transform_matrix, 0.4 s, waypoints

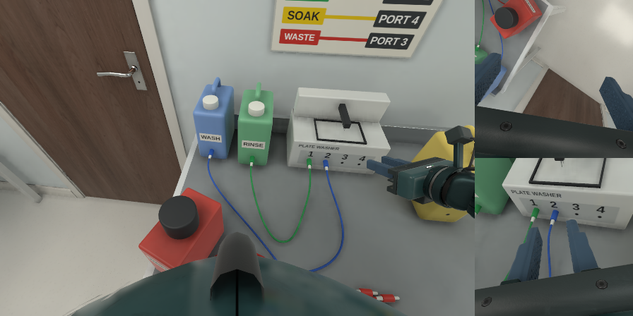R 443 -319 190, 81 24 -53, 28 -96 -1, 29. L 235 351 562, 2 -20 -98, -22 95 -20, 110. Base. Head 0 48. Camera 108 0 580, 67 0 -74, 0 -100 0
right matrix: 0.511 0.277 0.814 0.443 0.140 -0.961 0.239 -0.319 0.848 -0.009 -0.529 0.190; gripper: 0.029
left matrix: -0.975 -0.221 0.023 0.235 -0.221 0.954 -0.203 0.351 0.023 -0.203 -0.979 0.562; gripper: 0.110
base: 0.000 0.000 0.000
head: -0.001 0.838

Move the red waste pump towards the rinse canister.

right matrix: 0.511 0.276 0.814 0.443 0.140 -0.961 0.238 -0.318 0.848 -0.008 -0.530 0.190
left matrix: -0.911 -0.413 -0.003 0.274 -0.379 0.838 -0.392 0.384 0.164 -0.356 -0.920 0.468
